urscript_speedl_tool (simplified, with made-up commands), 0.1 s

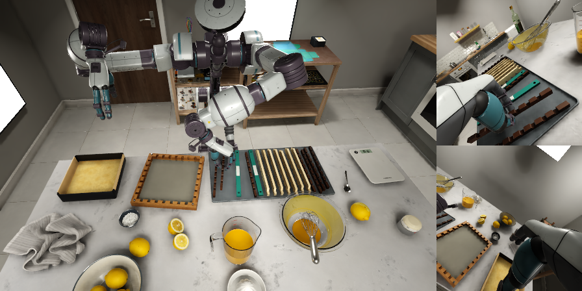R -422 550 802, -1 100 -1, 10 0 -99, 119, tips 21 -14 152, 30 130 154, 6 130 155. L 24 853 747, 2 100 0, -100 2 7, 5, tips 21 -45 153, 30 -71 155, 5 -71 154. Base. Camera 913, 0 70 72, 100 0 0

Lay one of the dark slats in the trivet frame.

right: speedl(in_tool([0.000, 0.000, 0.000, 0.00, 0.00, 0.00]), a=5)
right: rq_move(0)
right: set_thumb([0.000, 0.000, 0.000])
right: set_index([0.000, 0.000, 0.000])
right: set_middle([0.000, 0.000, 0.000])
left: speedl(in_tool([-0.009, 0.078, -0.023, 0.00, 0.01, 0.48]), a=5)
left: rq_move(255)
left: set_thumb([0.000, 0.000, 0.000])
left: set_index([0.000, 0.000, 0.000])
left: set_middle([0.000, 0.000, 0.000])
set_base([0.000, 0.000, 0.00])
